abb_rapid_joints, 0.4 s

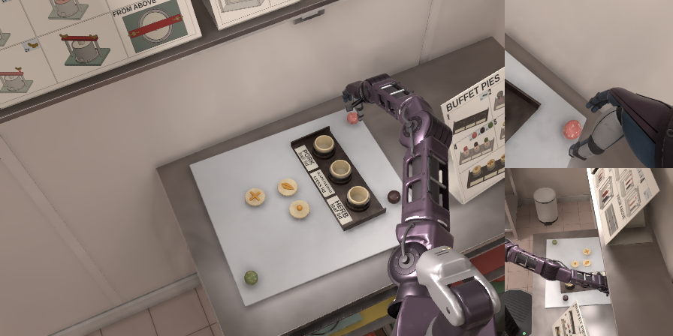R joints 53 100 -100 47 130 -26 -1, 189 -780 72, 0 0 -100, 45 -89 0, 64, tips 12 1 104, 20 77 105, 5 78 105, -8 34 55, -18 33 50. Torso joints 685. Base. Camera 239 305 1374, 14 -55 -83, -99 -12 -9
MoveAbsJ [53.2,99.5,-100.4,46.7,130.1,-25.7,-0.5], vmax, fine, tool0;
g_MoveTo 64.4;
Set_thumb [12.4,0.6,104.4];
Set_index [20.1,77.3,105.3];
Set_middle [5.1,78.0,105.4];
Set_ring [-8.4,33.8,55.1];
Set_little [-17.6,32.7,49.6];
Set_torso [684.9];
Set_base [0.0,0.0,0.0];

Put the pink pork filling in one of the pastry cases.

MoveAbsJ [56.2,96.1,-109.0,43.2,139.9,-23.1,-6.7], vmax, fine, tool0;
g_MoveTo 51.8;
Set_thumb [12.5,7.7,104.4];
Set_index [20.0,70.5,105.3];
Set_middle [5.1,70.7,105.4];
Set_ring [-8.4,33.7,55.0];
Set_little [-17.3,32.8,49.7];
